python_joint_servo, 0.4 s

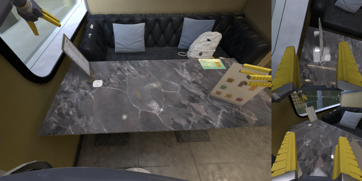R joints 27 63 -18 81 -62 85 -91, 587 -440 334, 34 93 -16, 90 -37 -24, 109. L joints 84 52 -58 52 -140 96 -2, 776 631 398, 47 4 -88, 46 -86 21, 110. Camera 96 10 729, 63 8 -77, 13 -99 0
right.servo_j([0.468, 1.101, -0.323, 1.406, -1.082, 1.479, -1.580])
right.gripper.move(0.109)
left.servo_j([1.466, 0.902, -1.021, 0.913, -2.442, 1.674, -0.030])
left.gripper.move(0.110)

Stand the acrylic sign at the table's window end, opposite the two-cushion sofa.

right.servo_j([0.670, 1.127, -0.397, 1.114, -1.211, 1.695, -1.820])
right.gripper.move(0.084)
